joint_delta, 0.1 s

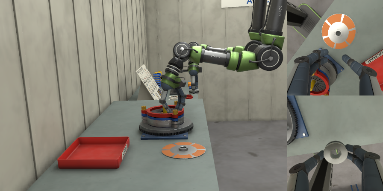R joints 20 -3 100 40 -105 83, 429 -276 146, 0 1 -100, -9 -100 -1, 48, tips 0 -32 144, 12 33 146, -12 32 146. L joints 0 3 99 -22 -75 -141, 524 252 176, -7 -5 -100, 78 62 -9, 34, tips 0 26 145, 12 -25 147, -12 -25 147. Torso joints 839. Base. Camera 462 1613 519, 13 -97 -20, -99 -12 -6

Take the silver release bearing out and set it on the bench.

R529503403479556417485t500535485i500470491m500471491 L500500499500500500501t500500500i500500500m500500500 B500500500
